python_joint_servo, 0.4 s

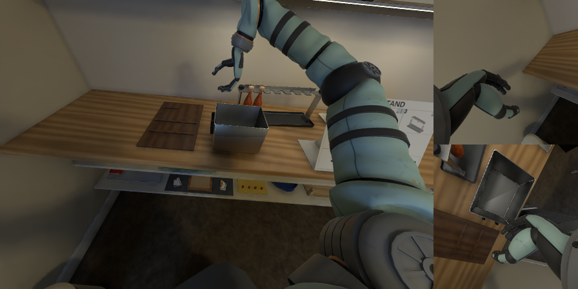R joints 104 70 -68 66 -107 120 -52, 604 -288 1162, 56 57 -60, -57 -26 -78, 38, tips 12 14 104, 20 64 105, 5 65 105. L joints 146 86 -107 127 -138 113 -108, 462 274 1182, 25 2 -97, -71 -68 -20, 36, tips 13 -15 104, 20 -64 105, 5 -64 105. Torso joints 220. Base. Head -27 36. Camera 152 -40 1347, 62 -37 -69, -45 -89 7
right.servo_j([1.819, 1.214, -1.193, 1.156, -1.873, 2.092, -0.909])
right.gripper.move(0.038)
right.move_thumb(0.012, 0.014, 0.104)
right.move_index(0.020, 0.064, 0.105)
right.move_middle(0.005, 0.065, 0.105)
left.servo_j([2.544, 1.497, -1.875, 2.220, -2.416, 1.970, -1.889])
left.gripper.move(0.036)
left.move_thumb(0.013, -0.015, 0.104)
left.move_index(0.020, -0.064, 0.105)
left.move_middle(0.005, -0.064, 0.105)
torso.move(0.220)
base.move(0.000, 0.000, 0.000)
head.move(-0.470, 0.627)

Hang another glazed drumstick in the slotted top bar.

right.servo_j([1.966, 1.131, -1.452, 1.032, -2.004, 2.295, -1.315])
right.move_thumb(0.013, 0.014, 0.104)
left.move_middle(0.005, -0.063, 0.105)
